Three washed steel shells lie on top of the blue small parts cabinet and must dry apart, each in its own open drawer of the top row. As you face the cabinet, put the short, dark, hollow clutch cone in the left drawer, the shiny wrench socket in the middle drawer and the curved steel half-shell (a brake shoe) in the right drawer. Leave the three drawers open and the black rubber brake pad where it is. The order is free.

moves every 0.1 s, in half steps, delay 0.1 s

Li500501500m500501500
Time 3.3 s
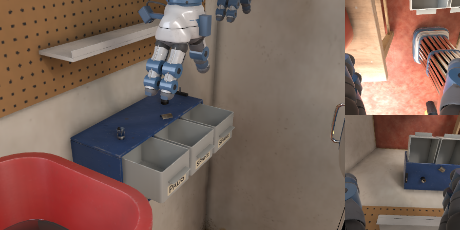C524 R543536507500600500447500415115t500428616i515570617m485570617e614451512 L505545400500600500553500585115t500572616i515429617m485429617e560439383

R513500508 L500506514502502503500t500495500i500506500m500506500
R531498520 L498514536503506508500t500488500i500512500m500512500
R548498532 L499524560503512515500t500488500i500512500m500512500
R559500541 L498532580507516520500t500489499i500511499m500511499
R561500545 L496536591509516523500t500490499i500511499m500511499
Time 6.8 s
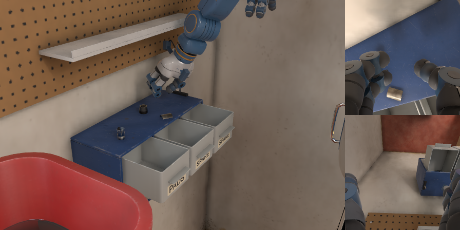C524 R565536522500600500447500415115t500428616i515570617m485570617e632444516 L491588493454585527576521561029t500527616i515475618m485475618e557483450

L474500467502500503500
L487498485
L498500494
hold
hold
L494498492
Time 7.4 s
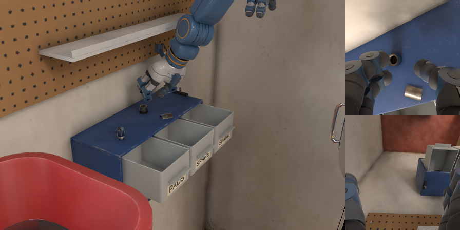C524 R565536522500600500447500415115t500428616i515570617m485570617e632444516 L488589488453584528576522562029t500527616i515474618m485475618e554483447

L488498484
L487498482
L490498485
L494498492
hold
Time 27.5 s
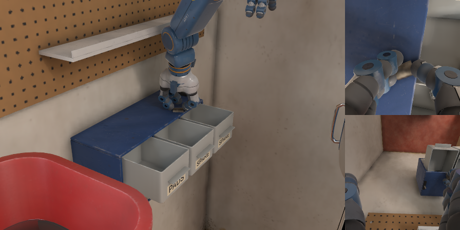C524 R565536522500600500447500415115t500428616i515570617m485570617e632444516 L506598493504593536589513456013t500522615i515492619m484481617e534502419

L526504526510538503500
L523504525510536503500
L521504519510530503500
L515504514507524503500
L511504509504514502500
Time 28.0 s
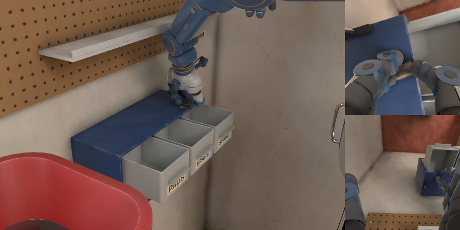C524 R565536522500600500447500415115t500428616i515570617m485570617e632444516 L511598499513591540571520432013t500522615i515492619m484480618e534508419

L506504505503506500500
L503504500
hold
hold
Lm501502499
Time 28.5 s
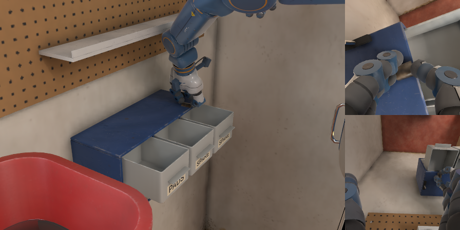C524 R565536522500600500447500415115t500428616i515570617m485570617e632444516 L512598500514590541567522429013t500522615i515492619m485480618e534508419

Lt500499500m499500500
Lt500501500i500497498m500499500
Lt500502500i500495500m500498500
Lt500503500i500495498m500498499
Lt500504500i500495499m500497499
Lt500505500i500496499m500496500
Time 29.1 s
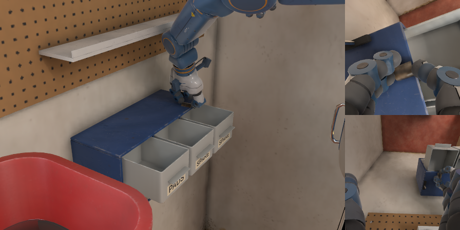C524 R565536522500600500447500415115t500428616i515570617m485570617e632444516 L512599500514590541567522429019t500524615i515488617m485478617e534508419

Lt500505500m500496500
Lt500502500m499496501
Lt500499500
Lt500496500m499497501
hold
L502492499500500503500
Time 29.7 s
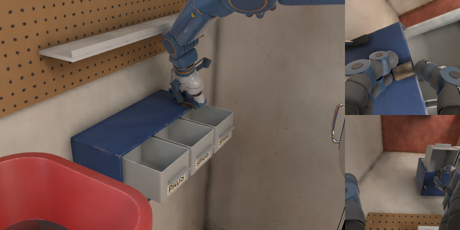C524 R565536522500600500447500415115t500428616i515570617m485570617e632444516 L512599500514590541567522429024t500526615i515485617m485474617e534508419

L502480499501498504500m499499501
L504478499503494510500i500495500m500501500
L508490497505488521500t500501501i500491501m500502500
L511500495507484527500
L513504494507482527500m501502500
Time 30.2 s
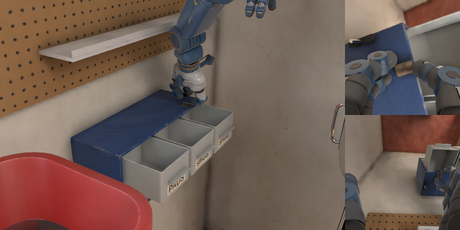C524 R565536522500600500447500415115t500428616i515570617m485570617e632444516 L513596499501590544569531435024t500525615i515481617m484474618e535495421

L513504494506484525500
L511502495505484524500i500498500m501501499
L505500494506484525500e603462623
L503500493508482529500
L504502492508480531500
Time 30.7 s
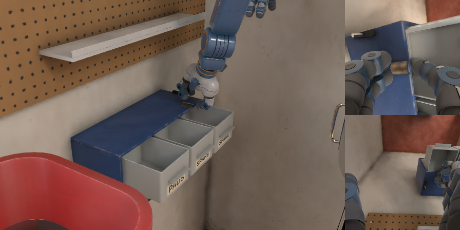C524 R565536522500600500447500415115t500428616i515570617m485570617e632443516 L516597498473584547568551448027t500525616i515476617m485476617e558482450

L506504491506480533500
L507504493506480533500
L509506491506480533500
L509508491506480533500
L509506491504484527500
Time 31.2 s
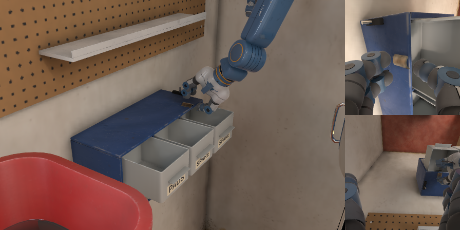C524 R565536522500600500447500415115t500428616i515570617m485570617e632443516 L518597496442568545558573464027t500525616i515476617m485476617e587493470

L508506494504488519500
L505506497504492512500
L503504498
L500502497498500501500
hold
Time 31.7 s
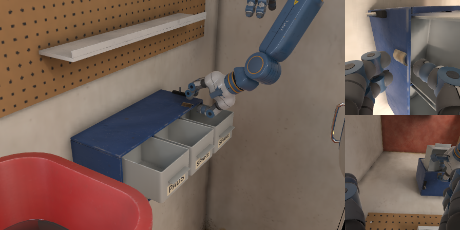C524 R565536522500600500447500415115t500428616i515570617m485570617e632443516 L519598495430558542550581470027t500525616i515476617m485476617e596499473

hold
L498506501500498500500
L493516505500494500500
L489520505499492498500
L489520505499494498500
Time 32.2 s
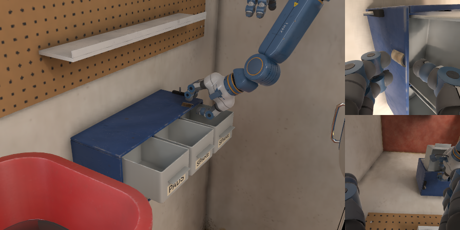C524 R565536522500600500447500415115t500428616i515570617m485570617e632443516 L518601496429559540551581471027t500525616i515476617m485476617e596503473

L487514506
L483508507500498500500e494520499
L480502510
L484500512
L489500508
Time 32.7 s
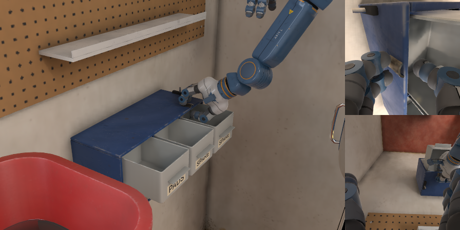C524 R565536522500600500447500415115t500428616i515570617m485570617e632444516 L513603498429559538552581472027t500525616i515476617m485476617e594506472

hold
L499500498
hold
Lt500499500
L500502500t500495500i500505500m500504500
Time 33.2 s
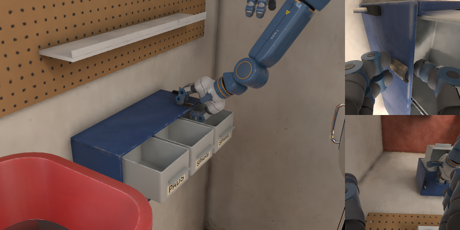C524 R565536522500600500447500415115t500428616i515570617m485570617e632444516 L512604498429559538552581472027t500525616i515476617m485476617e593507472

L500508500
L502508499t500495500i500505500
L502504499t500495500i500501500m499500500
L508504494500500500500t500495500m500499500
L517504490t500495500
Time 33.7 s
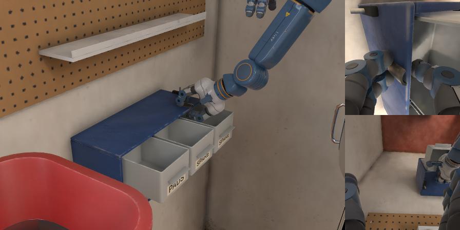C524 R565536522500600500447500415115t500428616i515570617m485570617e632444516 L513605498429559538552581472019t500519616i516478618m484477618e593508472

L525502487t500494500
L527502486t500494500
L519502489t500494500i499501499
Lt500494500
Lt500499499i499504499m501502499
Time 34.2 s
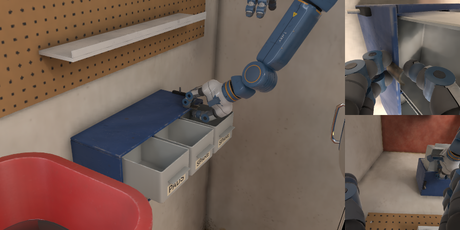C524 R565536522500600500447500415115t500428616i515570617m485570617e632444516 L517605496429559538552581472012t500511616i516477618m484475618e596507473

L502500499t500497497i499506498m501505498
Lt500495495i499509497m501507497
Li499508496m501507497
Lt500498498i499506497m501505498
Lm501503499
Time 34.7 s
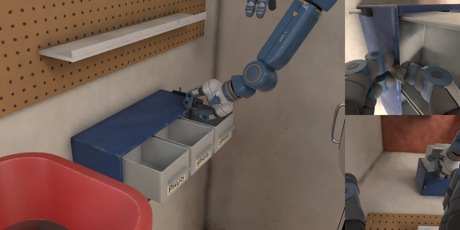C524 R565536522500600500447500415115t500428616i515570617m485570617e632444516 L517604496428558538552581472003t500506612i516481617m484480616e597507473

hold
L502502499
L502500499
L502498499
L500498497
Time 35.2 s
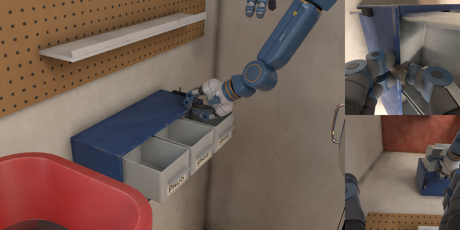C524 R565536522500600500447500415115t500428616i515570617m485570617e632444516 L517604496429559538552581472003t500507612i516482616m484481616e597506473

L502496499
L502494499t500499500m501502500
L502494499t500498499i499503499m500502499
L502494499t500499500i500501500m500501500
L503494498t500501501i500500501m500499501
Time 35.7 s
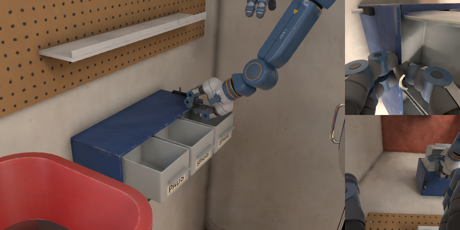C524 R565536522500600500447500415115t500428616i515570617m485570617e632444516 L518603495429559538552581472000t500506612i515485615m485482615e597505473

L503492498m500499501
L505490497
L508486497t500499500i500501500m500501500
L508482497i500502499
L505480497t500497499i500503499m500502499
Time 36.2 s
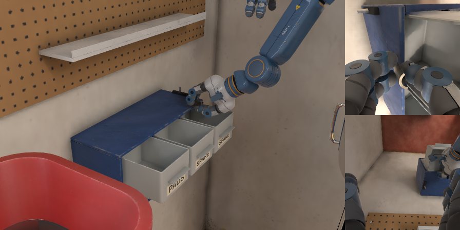C524 R565536522500600500447500415115t500428616i515570617m485570617e632444516 L519600495429559538552581472001t500507613i515485616m485482616e598502473

L505482497m500503499
L503488498t500497498i500503499
hold
Lm500502499
Lt500498499
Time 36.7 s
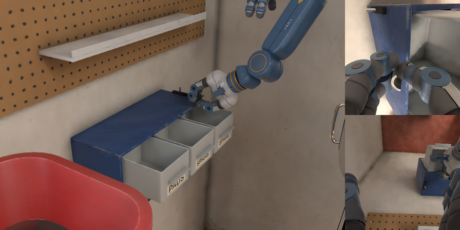C524 R565536522500600500447500415115t500428616i515570617m485570617e632444516 L520598494429559538552581472000t500504612i515487615m485484615e598499473

hold
L502498499501498494500i500502499
L503498498502492489500t500498499
L505498497502486482500i499503499
L508496497501484474500t500498499m500502499
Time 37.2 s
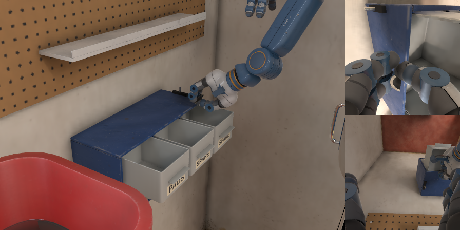C524 R565536522500600500447500415115t500428616i515570617m485570617e632444516 L520597494432564535560577476000t500504612i516487615m485485615e595495472

L508494497502482472500
L508496497504480470500
L508496497504480470500t500497498i499503498
L509496496502480469500m501502499
L509496496502480469500
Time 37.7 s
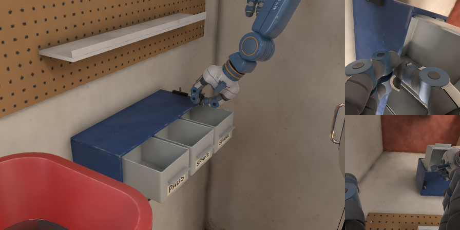C524 R565536522500600500447500415115t500428616i515570617m485570617e632444516 L522596493446581525582557491000t500504612i516488615m484485615e584483467

L508494497502480469500
L508494497502480469500t500498499
L508496497504480470500
L507496495504480470500
L508496494502480469500
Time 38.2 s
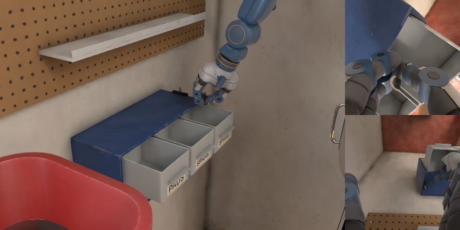C524 R565536522500600500447500415115t500428616i515570617m485570617e632444516 L524595492467593519594532509000t500503612i516488615m485485615e572477459

L509496496502480469500
L508496497504480470500
L508512497503482473500m501503499
L506534498501484474500
L503560498502488482500
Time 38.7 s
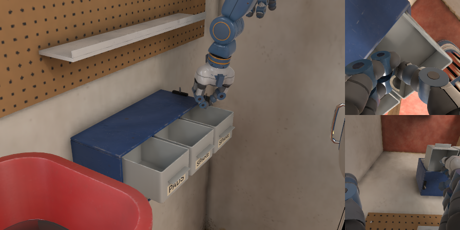C524 R565536522500600500447500415115t500428616i515570617m485570617e632444516 L526598492490598517596505527000t500503612i516488615m485485615e563480454

L502580499
L500584500t500497498i498503498
L498576501
L497556502
L498538501
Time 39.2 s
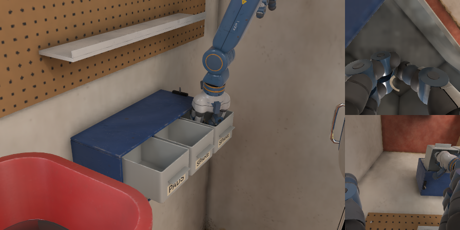C524 R565536522500600500447500415115t500428616i515570617m485570617e632444516 L526618492493598518596502529000t500503612i515488615m485485615e558499454

L499520498500500500500
hold
L500498500
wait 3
Lt500498499i499502499m501502499
Lt500499500i500501500m500501500
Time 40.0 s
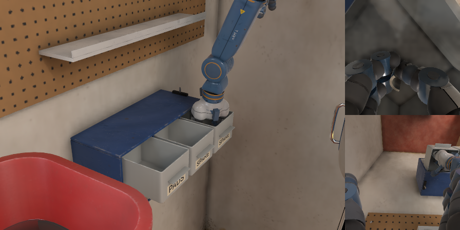C524 R565536522500600500447500415115t500428616i515570617m485570617e632444516 L526621492493598518596502529000t500503612i515488615m485485615e558501454

Lt500501500i500499500m500499500
Lt500502500i500499500m500498500
Lt500503500i500498500m500498500
Lt500503500i500497500m500497500
Lt500509501i499493500m500494500
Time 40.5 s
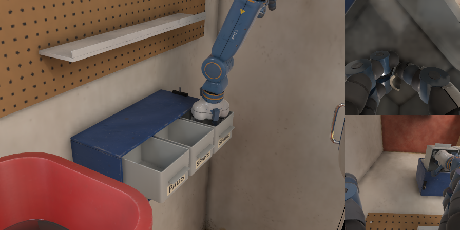C524 R565536522500600500447500415115t500428616i515570617m485570617e632444516 L526621492493598518596502529000t500505613i516486615m484484615e558501454

Lt500513502i499493501m500493501
Lt500512503i499495502m500495502
Lt500509503i500498502m500498502
Li500500501m501501501
Lt500503501m501503501
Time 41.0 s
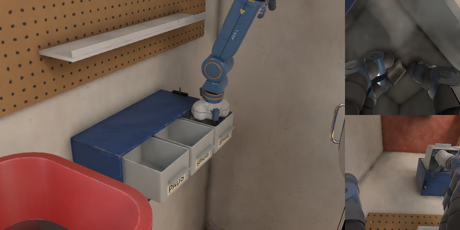C524 R565536522500600500447500415115t500428616i515570617m485570617e632444516 L526621492493598518596502529017t500518615i515480617m484478617e558501454

Lt500502500
Lm500502500
Lt500501500
hold
hold
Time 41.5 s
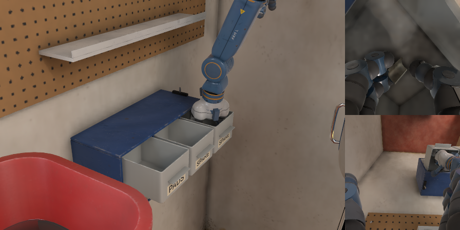C524 R565536522500600500447500415115t500428616i515570617m485570617e632444516 L526621492493598518596502529018t500520616i515480617m485480617e558501454

L502474499
L503446498
L504424499
L505410497
L510400493
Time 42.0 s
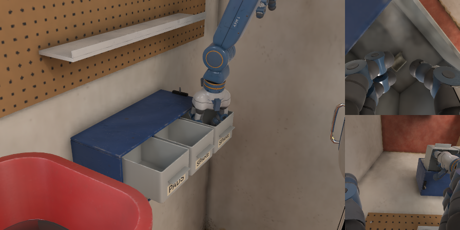C524 R565536522500600500447500415115t500428616i515570617m485570617e632444516 L526608492493598518596502529018t500521616i515480617m485480617e560487453

L519400489
L532408480
L540418474
L537438476
L527460483
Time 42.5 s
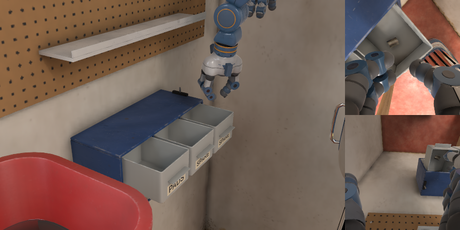C524 R565536522500600500447500415115t500428616i515570617m485570617e632444516 L534584487493598518596502529018t500521616i515480617m485480617e567463448

L513480491
hold
hold
hold
hold
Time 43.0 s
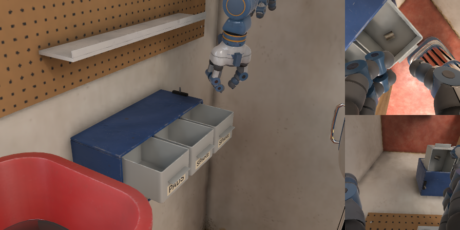C524 R565536522500600500447500415115t500428616i515570617m485570617e632444516 L536580485493598518596502529018t500521616i515480617m485480617e568460447

hold
hold
hold
hold
hold
